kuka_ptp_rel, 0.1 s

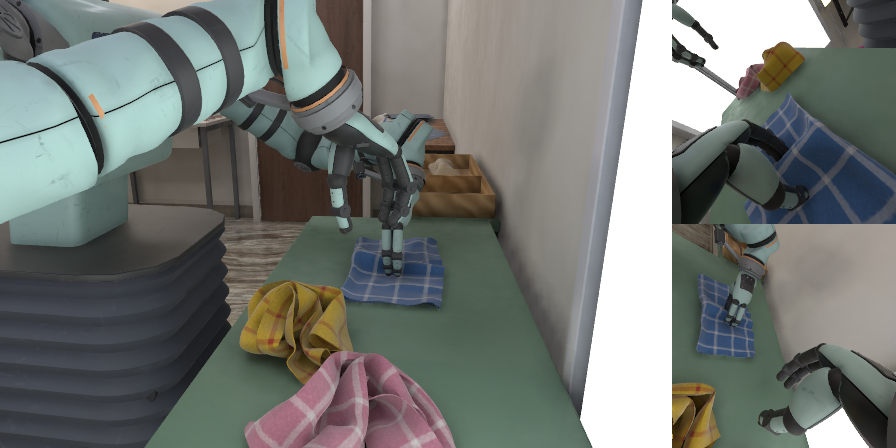R joints 48 66 -28 128 95 -87 48, 443 -176 154, 0 0 -100, 75 66 0, 38, tips 12 14 105, 18 65 105, 3 65 106. L joints 47 35 -38 98 102 -89 -14, 460 66 13, 0 0 -100, 1 100 0, 40, tips 12 -15 104, 18 -66 105, 4 -69 104. Torso joints 225. Base. Camera 489 -668 297, -15 95 -29, 99 15 -1

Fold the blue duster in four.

R: PTP_REL {A1 0.01, A2 0.03, A3 0.00, A4 0.08, A5 0.00, A6 -0.02, A7 0.07}
R: GRIP(38.2)
L: PTP_REL {A1 0.04, A2 -0.05, A3 -0.01, A4 -0.05, A5 -0.02, A6 0.01, A7 -0.01}
L: GRIP(15.9)
L: SET_index({index_x 0.0, index_y 1.7, index_z -0.6})
L: SET_middle({middle_x 0.2, middle_y 2.8, middle_z 0.1})
